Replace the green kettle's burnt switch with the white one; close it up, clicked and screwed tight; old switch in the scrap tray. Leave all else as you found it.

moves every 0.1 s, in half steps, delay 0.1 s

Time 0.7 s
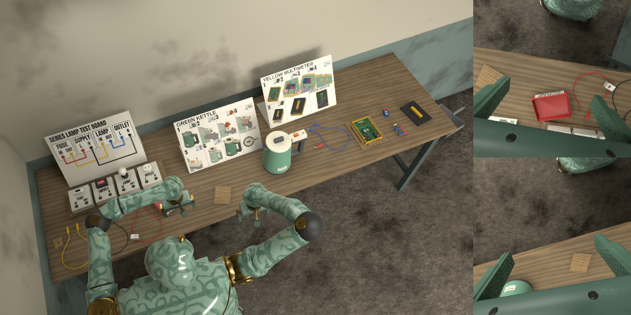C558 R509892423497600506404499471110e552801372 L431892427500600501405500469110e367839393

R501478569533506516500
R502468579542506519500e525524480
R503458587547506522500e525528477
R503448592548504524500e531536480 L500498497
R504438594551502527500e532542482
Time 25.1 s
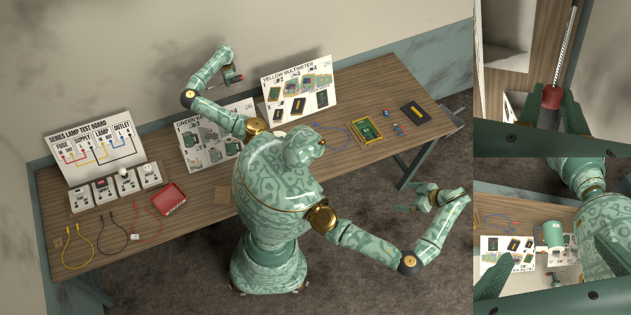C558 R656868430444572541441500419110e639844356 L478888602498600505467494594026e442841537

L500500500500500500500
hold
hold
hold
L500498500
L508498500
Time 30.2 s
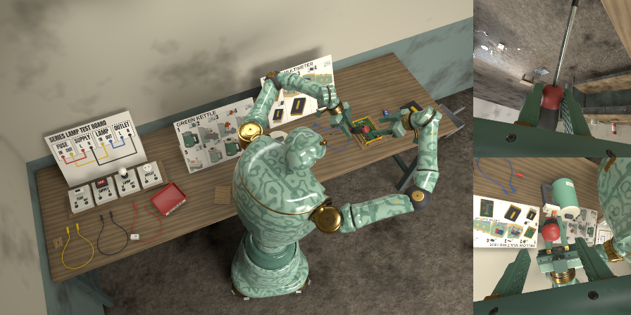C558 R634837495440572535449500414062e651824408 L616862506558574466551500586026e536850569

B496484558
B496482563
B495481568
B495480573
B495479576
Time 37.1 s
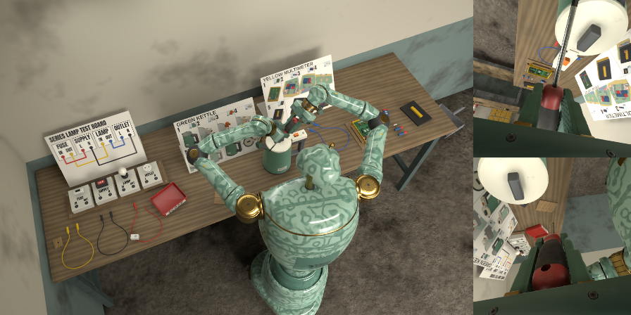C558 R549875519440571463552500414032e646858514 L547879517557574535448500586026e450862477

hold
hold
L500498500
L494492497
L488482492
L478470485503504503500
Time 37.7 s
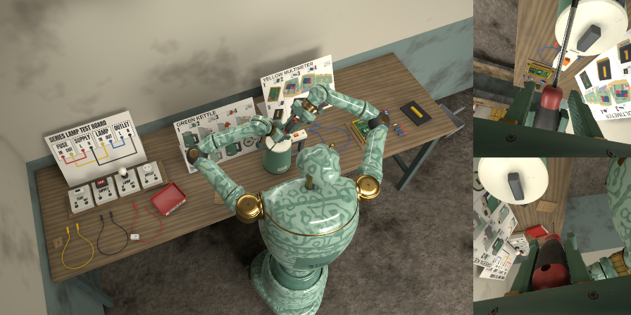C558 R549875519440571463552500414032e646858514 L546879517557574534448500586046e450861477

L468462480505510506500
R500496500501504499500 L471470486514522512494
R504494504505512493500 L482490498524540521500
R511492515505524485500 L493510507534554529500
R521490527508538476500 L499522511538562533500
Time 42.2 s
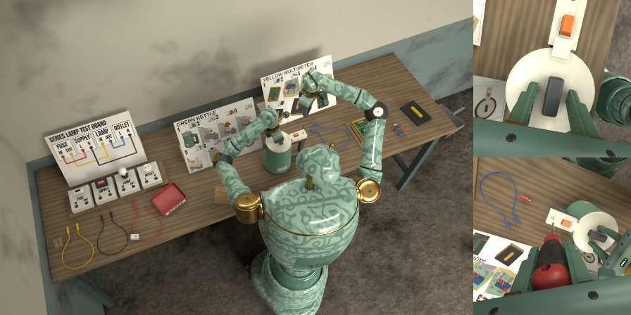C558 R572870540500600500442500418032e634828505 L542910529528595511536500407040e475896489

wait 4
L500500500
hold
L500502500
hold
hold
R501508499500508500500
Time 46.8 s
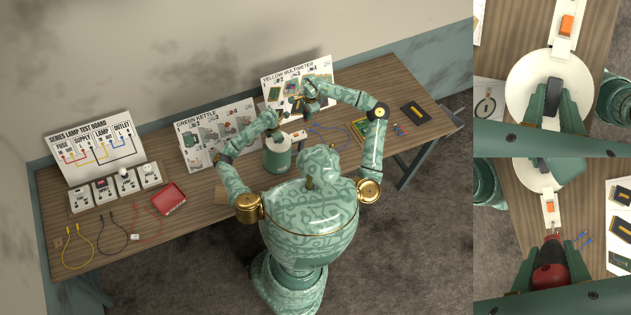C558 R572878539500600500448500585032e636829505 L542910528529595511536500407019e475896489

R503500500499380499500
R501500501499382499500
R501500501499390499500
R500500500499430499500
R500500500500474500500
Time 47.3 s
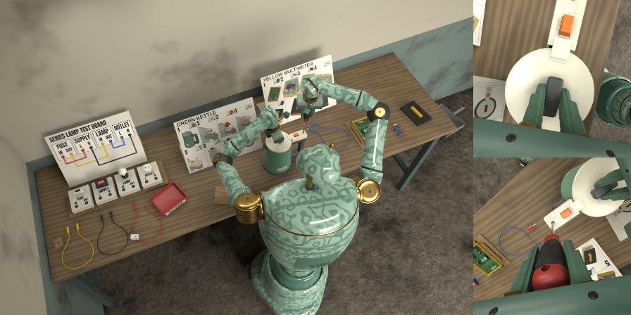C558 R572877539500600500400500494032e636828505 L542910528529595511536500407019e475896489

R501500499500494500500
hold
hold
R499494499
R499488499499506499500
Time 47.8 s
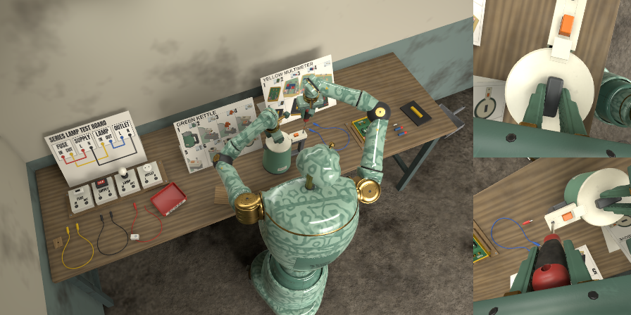C558 R573877539500600500401500483032e636828505 L542910528529595511536500407019e475896489

R499488499500548500500
R499494499500592500500
R499500499500612500500
R499500499501616501500
R499498499501616501500
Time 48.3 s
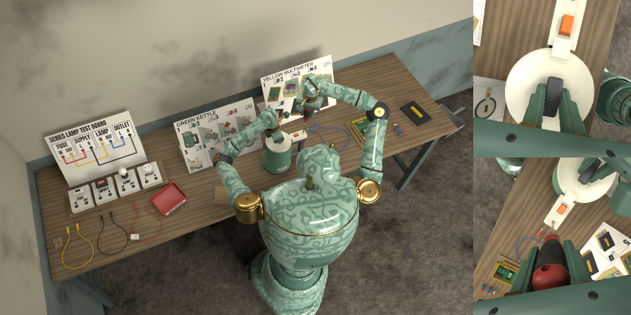C558 R572876539500600500413500549032e635828504 L542910528529595511536500407019e475896489

R497498500501616501500
R497500500500616500500
R499500501500616500500e494498500
R499498501501616501500
R499498501501616501500
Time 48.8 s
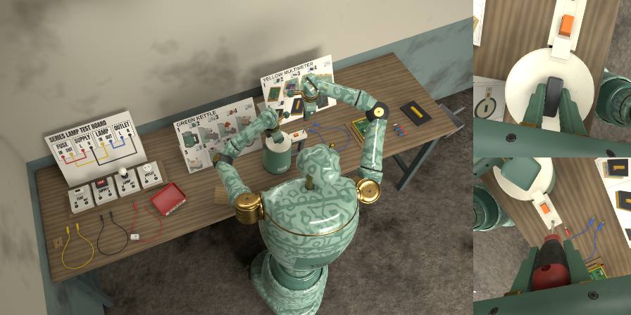C558 R572876539500600500504500600032e635828505 L542910528529595511536500407019e475896489

R500498503500616500500
R500498503500616500500
R500500503501616499500
R501500501501616499500
R501500501500616500500
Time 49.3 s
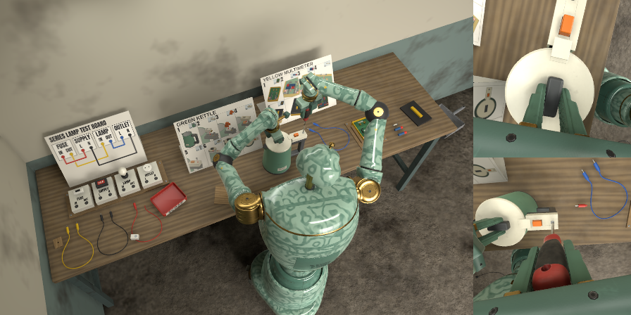C558 R571876540501600500591499542032e635829505 L542910528529595511536500407019e475896489

R501500501501616501500
R501500501500616500500
R503498500500616500500
R501498499500616500500e503498497
R501498499500616500500
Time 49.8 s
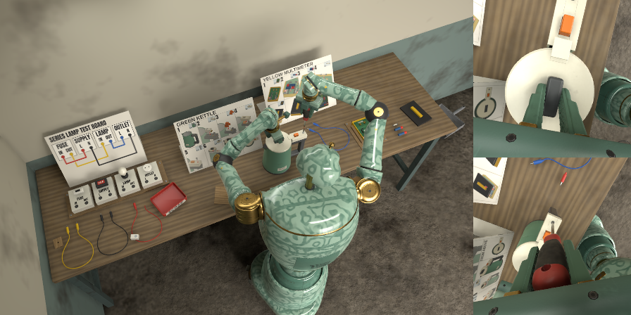C558 R572876540500600500579500438032e635830506 L542910528529595511536500407019e475896489

R501498499500618500500
R501500499500610500500
R501508499500566500500
R501514499500516500500
R500512500500456500500
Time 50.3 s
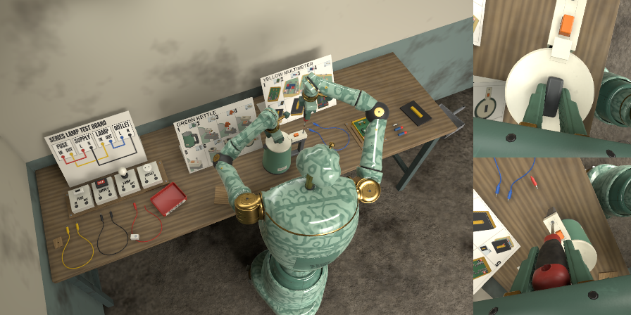C558 R572877540500600499506499400032e636830506 L542910529529595511536500407019e475896489

R499504501500408500500
R499504501499386499500
R499504501499380499500
R499504499500380500500
R499504499500380500500
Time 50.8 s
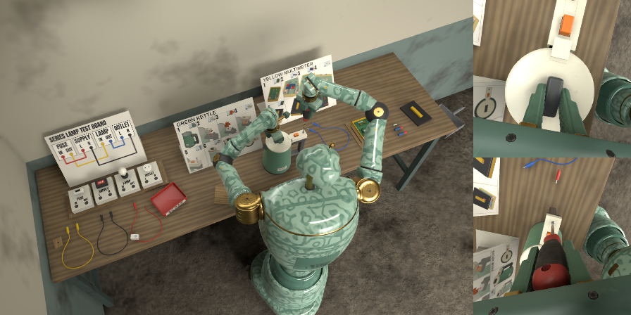C558 R572877540500600499581500441032e635830506 L542910528529595511536500407019e475896489

R499504499500378500500
R499504499500380500500
R499504499500380500500
R499504499499380499500
R499504499500380500500
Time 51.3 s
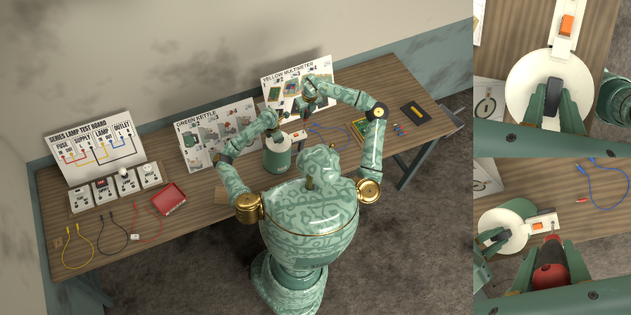C558 R572877539500600500594500535032e635829505 L542910528528595511536500407019e475896489

R500504497500380500500
R500504497500380500500
R501504499500380500500
R501504499499380499500
R501504499499380499500
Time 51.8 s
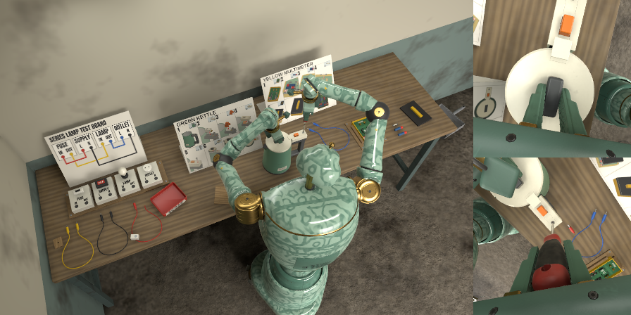C558 R572877539500600501500499600032e635829505 L542910528528595511536500407019e475896489

R501504499499380499500
R503504500499380501500
R503504500497378500500
R503504500499380499500
R503504500499380499500
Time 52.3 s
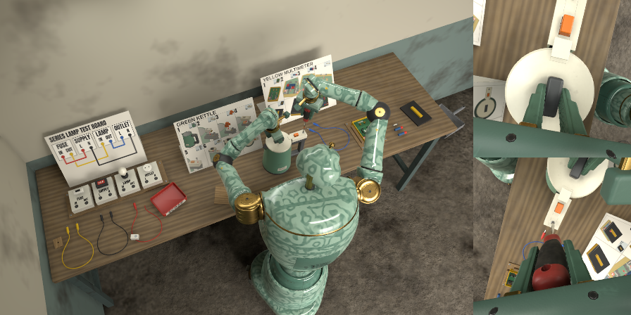C558 R572877539500600500411500545032e636828505 L542910528528595511536500407019e475896489

R501506501499388499500
R501506501499428499500
R500506500499472499500
hold
hold
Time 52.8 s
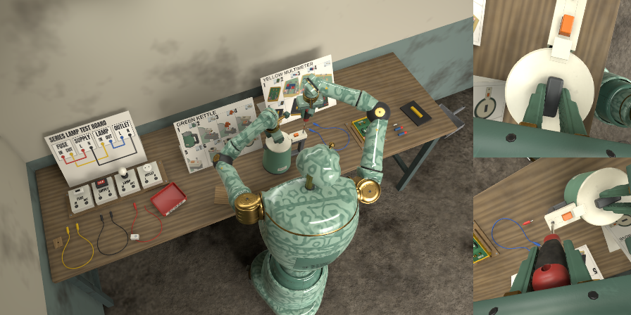C558 R572877539500600500401500484032e636828504 L542910528528595511536500407019e475896489

R501498499
R501494499500504500500
R499492499500546500500
R499494499500592500500
R499498499500612500500
R499500499500616500500
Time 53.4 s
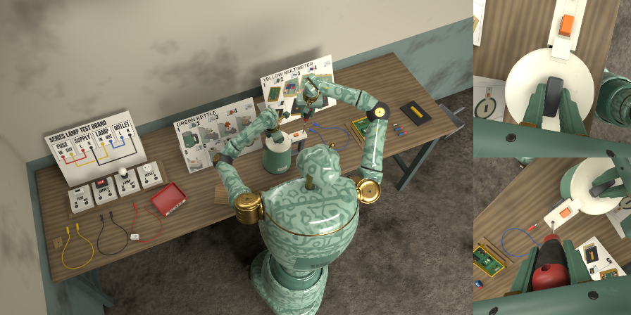C558 R572876539500600500402500519032e636828504 L542910528528595511536500407019e475896489

R497500500501616501500
R497498500501616501500e497494497
R499498501501616501500
R499498501500616500500
R499500501500616500500
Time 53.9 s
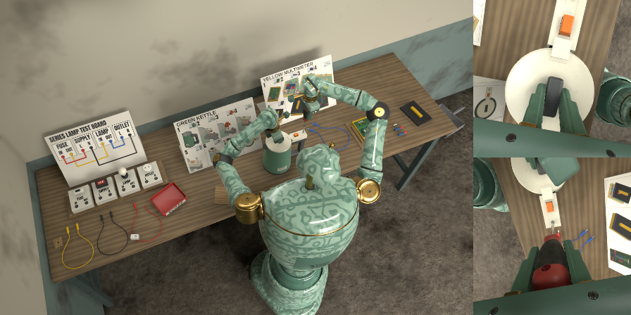C558 R572876539500600500471499596032e635827504 L542910528529595511536500407019e475896489

R499500501500616500500
R499500501501616501500
R500498503503616500500
R500498503500616500500
R501498501500618500500
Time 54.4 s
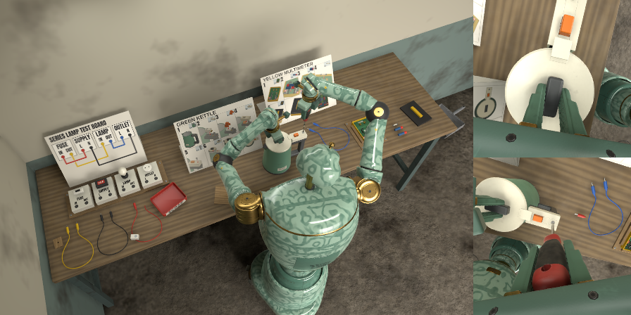C558 R571876539500600501572500569032e635828505 L542910528528595511535500407019e475896489

R501500501500616500500
R501500501500616500500
R503500500500616500500
R503500500500616500500
R503500500500618500500
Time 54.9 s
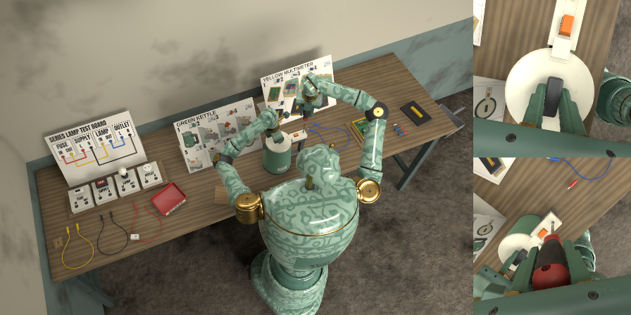C558 R572876540500600500594500467032e635829505 L542910528529595511535500407019e475896489

R503498500500616500500
R501498499500616500500
R501500499500608500500
R501506499500568500500
R501508499500516500500
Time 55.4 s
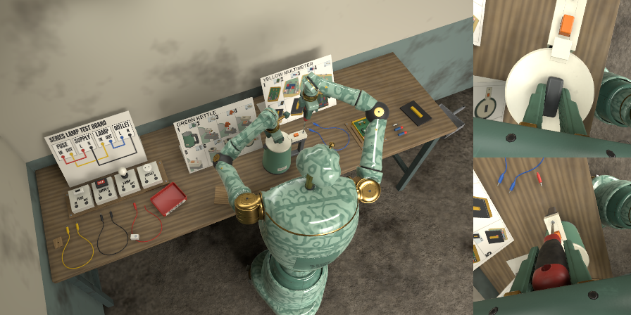C558 R572876540500600499515499401032e636830506 L542910528528595511535500407019e475896489

R500506500500456500500
R499502501500408500500
R499502501499386499500
R497502500500380500500
R499502499500378500500
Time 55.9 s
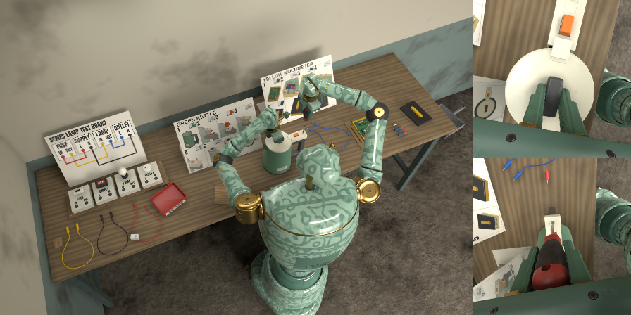C558 R572877540500600499557500418032e635830506 L542910528528595511536500407019e475896489

R499502499500378500500
R499502499500380500500
R499502499500380500500
R499502499500380500500
R499504499500380500500
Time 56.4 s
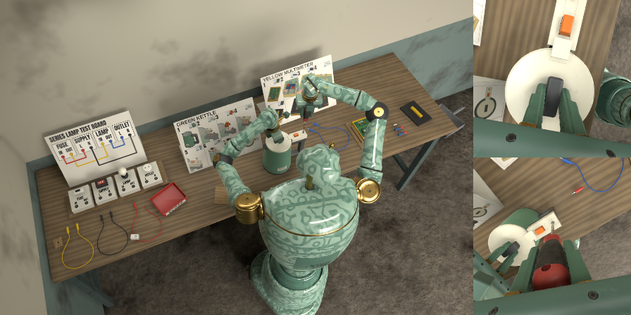C558 R572877540500600500599500514032e635829505 L542910528528595511536500407019e475896489

R499504499500380500500
R500504497500378500500
R500504497500380500500
R500504497500380500500
R501504499499380499500
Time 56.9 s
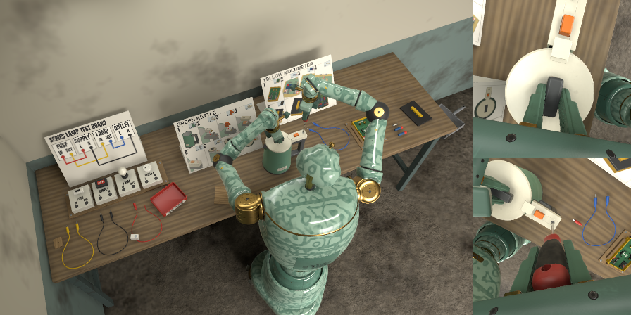C558 R572877539500600500533500594032e635829505 L542910528528595511536500407019e475896489

R501504499499380499500
R501504499499380499500
R503504500499380499500
R503504500497378500500
R503504500497378500500
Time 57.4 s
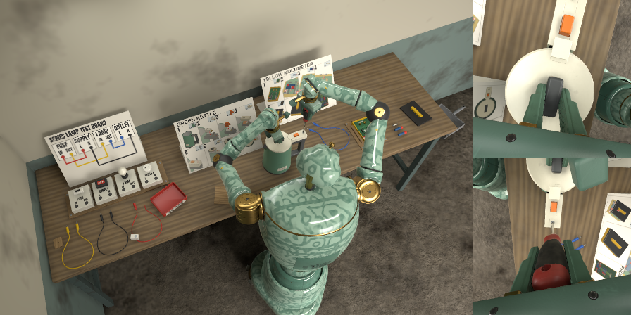C558 R572877539500600501431500572032e636828505 L542910528528595511536500407019e475896489

R503504500500380500500
R503504500500388500500
R501504501499428499500
R500504500499472499500
hold
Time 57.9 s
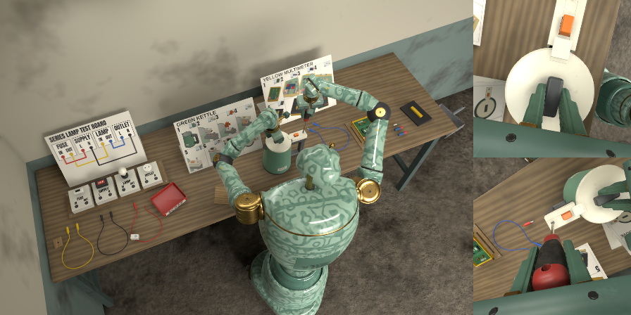C558 R573877539499600501401499489032e636828504 L542910528528595511536500407019e475896489

hold
R500496500
R500492500499504499500
R499490499500546500500
R499494499500592500500
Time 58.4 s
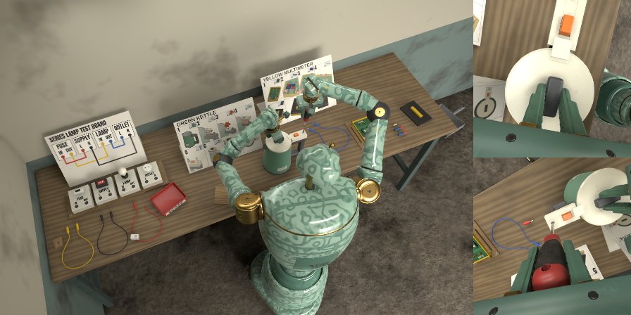C558 R572877539500600500401500484032e636828504 L542910528528595511536500407019e475896489

R499498499500612500500
R499500499500614500500
R499500499501616501500e500496497
R497498500501616501500
R499498501501616501500
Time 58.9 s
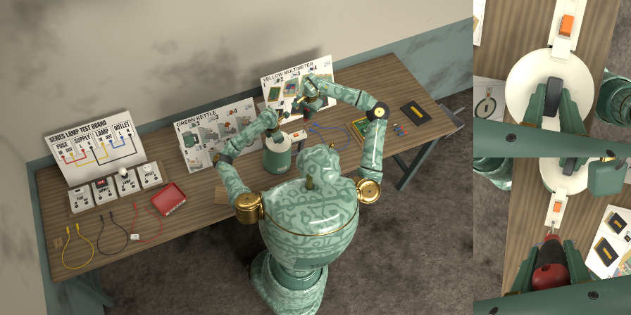C558 R572876539500600500433500575032e635827504 L542910528528595511536500407019e475896489

R499500501500616500500
R499500501500616500500
R499500501500616500500
R500500503500616500500
R500498503501616499500
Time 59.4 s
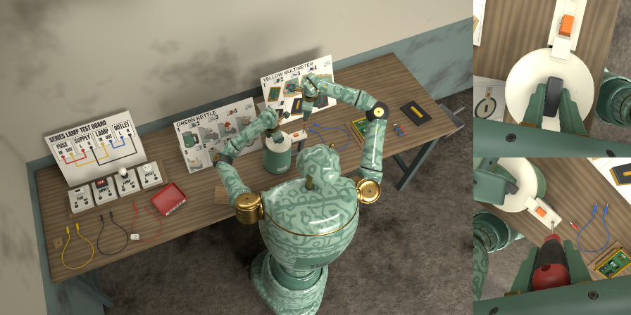C558 R571876539500600500537500593032e635828504 L542910528528595511535500407019e475896489

R500498503501616499500
R501498501501616501500
R501500501501616501500
R501500501500614500500
R501500501500616500500
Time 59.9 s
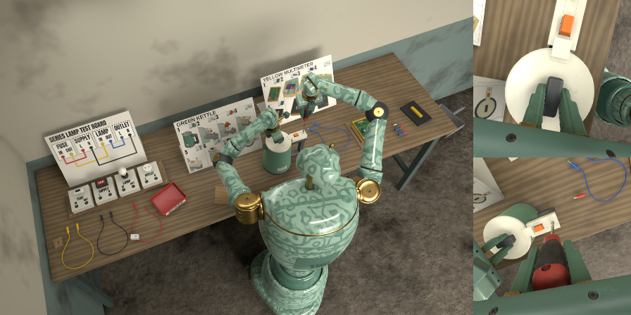C558 R572876540500600500600500510032e635828505 L542910528528595511535500407019e475896489

R503498500500616500500
R503498500500616500500
R503500500500618500500
R503500497500616500500
R503500497500608500500e503498497
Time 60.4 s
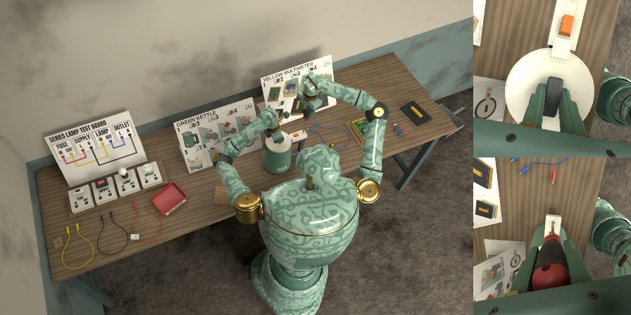C558 R572876540500600500554500416032e635829505 L542910528528595511535500407019e475896489

R501506499500568500500
R500510500500516500500
R499508501500456500500
R499504501500408500500
R499504501500386500500
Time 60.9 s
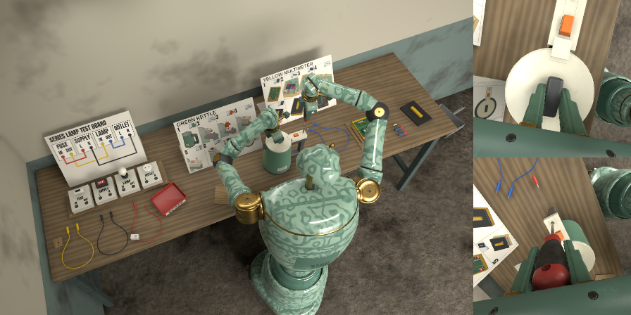C558 R572877540500600500511500401032e636830505 L542910528528595511535500407019e475896490

R499504501500380500500
R497504500499380499500
R497504500499380499500
R499504499500380500500
R499504499500380500500
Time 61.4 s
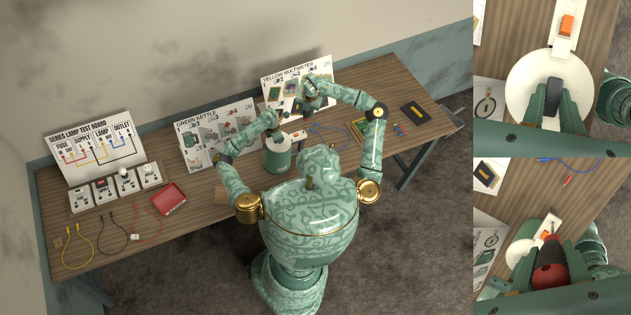C558 R572877540500600500595500470032e635829505 L542910528528595511536500407019e475896490

R499504499500378500500
R499504499499380499500
R500504497500380500500
R500504497500380500500
R500504497499378499500
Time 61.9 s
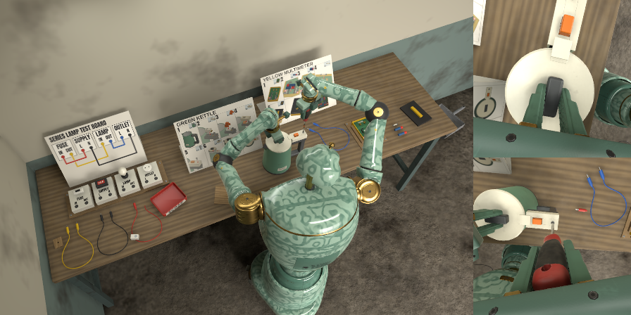C558 R571877539500600500578500563032e635829505 L542910528528595511536500407019e475896490

R500504497499380499500
R501504499499380499500
R501504499497378500500
R503504500497378500500
R504504499500380500500
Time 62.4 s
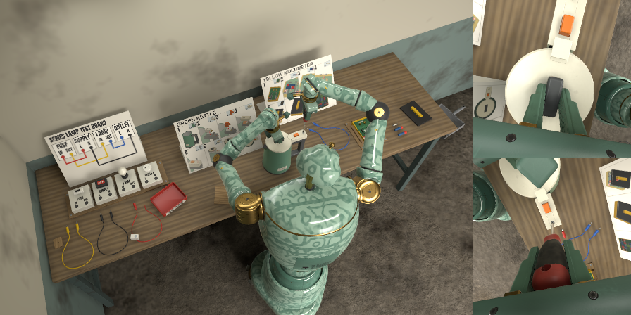C558 R572877539500600500468500595032e635828504 L542910528528595511536500407019e475896490

R504504499500380500500
R503504500499380499500
R501504501499380499500
R501504501499388499500
R501504501499428499500
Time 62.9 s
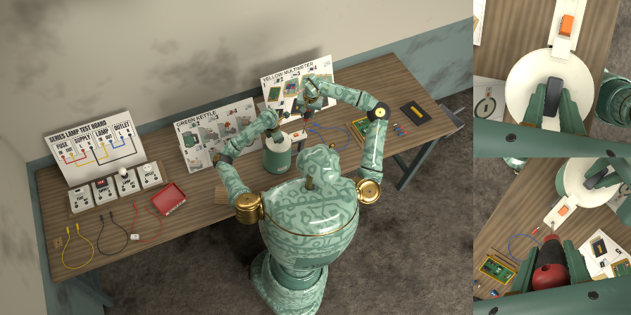C558 R572877539499600500401499515032e636828504 L542910528528595511536500407019e475896490

R500504500499472499500
hold
hold
R500498500
R500492500500506500500
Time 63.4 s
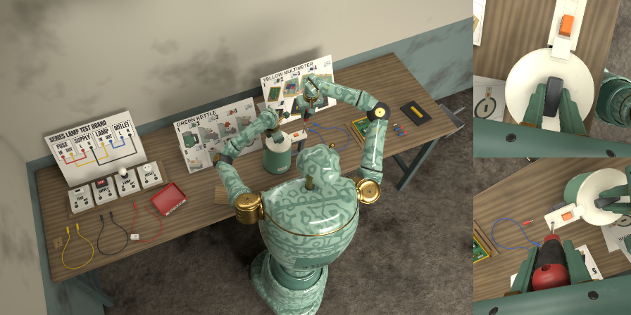C558 R572877539499600500401499484032e636828504 L542910528528595511536500407019e475896490

R500490497500546500500
R500494497500590500500
R499498499500612500500
R497500500500616500500
R497500500500616500500
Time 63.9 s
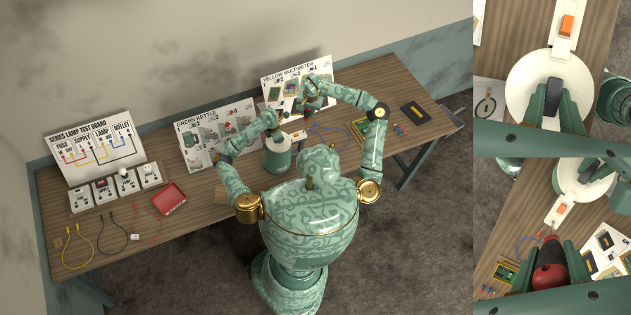C558 R572875539500600500413500549032e636828504 L542910528528595511536500407019e475896490

R497500500501616501500e497494497
R499498501503616500500
R499498501500614500500
R499500501500616500500
R499500501500616500500
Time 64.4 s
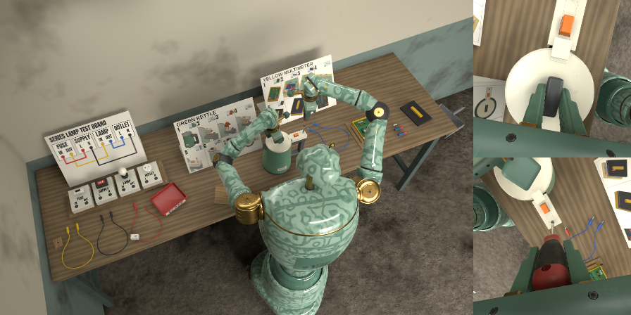C558 R572875539500600500504500600032e635827504 L542910528528595511535500407019e475896489

R499498501501616501500
R499498501503616500500
R501500501500616500500
R501500501500616500500
R503500503500616500500
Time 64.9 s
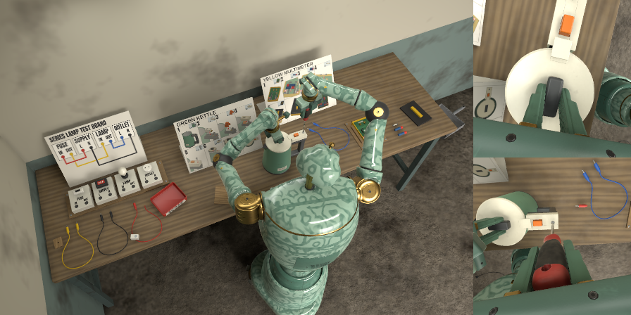C558 R571875539500600500591500542032e634828504 L542910528528595511535500407019e475896489

R501500501500618500500
R501500501500618500500
R503498500500616500500
R503498500500616500500
R503498500500616500500
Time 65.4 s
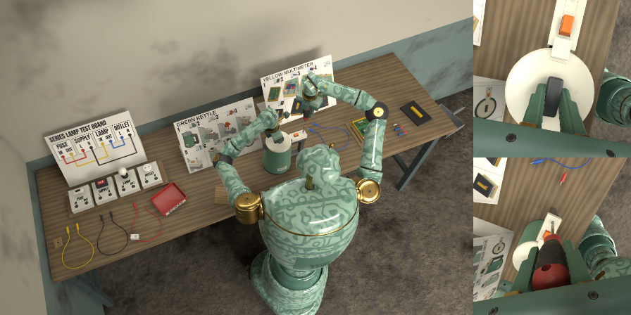C558 R572875540500600500578500438032e635828505 L542910528528595511535500406019e475896489

R503498500500616500500
R501500499500608500500
R501508499500568500500
R501512499500516500500
R500508500500456500500
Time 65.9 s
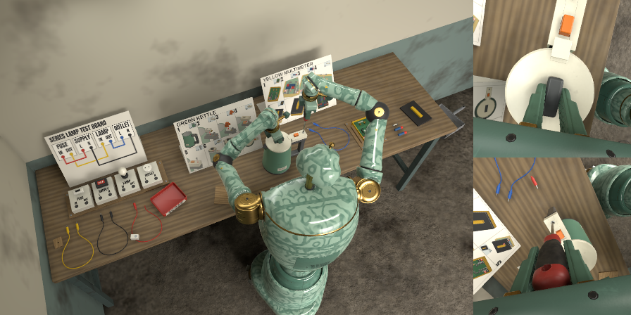C558 R572876540500600499506499400032e635829505 L542910528528595511535500407019e475896489

R499504501500408500500
R499504501500386500500
R497504500500380500500
R497504500500380500500
R497504500499378499500
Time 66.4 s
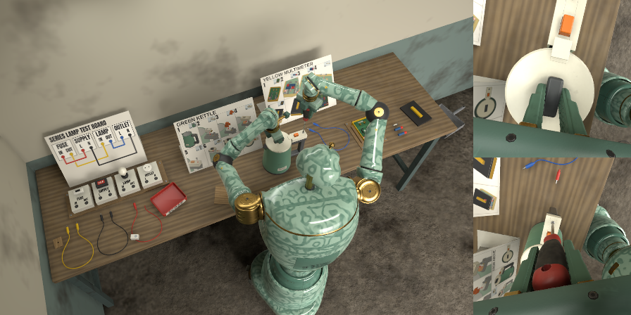C558 R572877540500600500580500440032e635829505 L542910528528595511536500407019e475896490

R497504500499378499500
R499504499500378500500
R500504497500380500500
R500504497500380500500
R499504499499380499500
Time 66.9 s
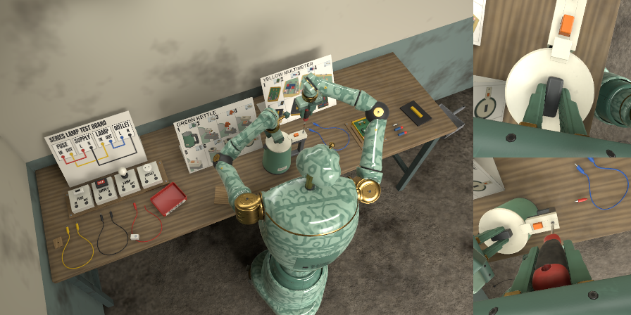C558 R572876539500600500589500545032e635829505 L542910528528595511536500407019e475896490

R499504499499378499500
R500504497500378500500
R503504497500378500500
R501504499499380499500
R501504499499380499500
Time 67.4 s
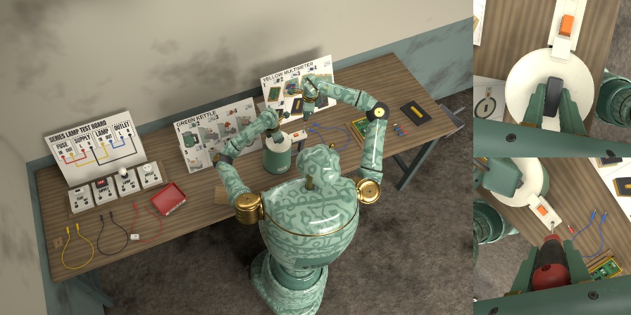C558 R572876539500600501500499600032e635828505 L542910528528595511536500407019e475896490

R501504499499378499500
R503504500497378500500
R503504500497378500500
R503504500499380499500
R503504500499380499500
